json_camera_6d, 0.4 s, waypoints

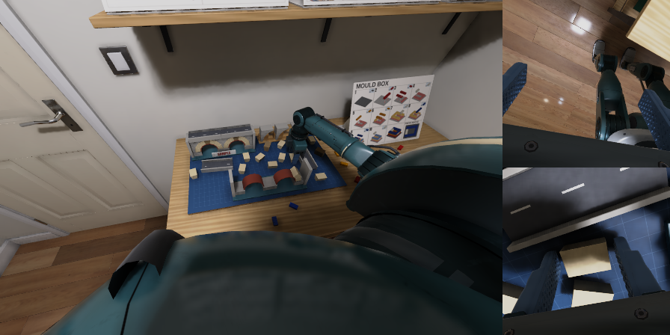R 190 -49 767, 0 64 77, 8 77 -64, 53. L -390 114 186, 0 64 77, 90 -34 28, 110. Base. Head -26 50. Camera 1408, 0 -64 -77
{"right": {"position": [0.190, -0.049, 0.767], "rotation": [0.997, -0.058, 0.049, 0.076, 0.768, -0.636], "gripper": 0.053}, "left": {"position": [-0.390, 0.114, 0.186], "rotation": [-0.445, -0.688, 0.574, 0.896, -0.342, 0.284], "gripper": 0.110}, "base": [0.000, 0.000, 0.000], "head": [-0.461, 0.876]}

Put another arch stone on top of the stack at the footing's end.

{"right": {"position": [0.190, -0.049, 0.767], "rotation": [0.997, -0.058, 0.049, 0.076, 0.768, -0.636], "gripper": 0.035}, "left": {"position": [-0.390, 0.114, 0.186], "rotation": [-0.445, -0.688, 0.574, 0.896, -0.342, 0.284], "gripper": 0.110}, "base": [0.000, 0.000, 0.000], "head": [-0.460, 0.874]}
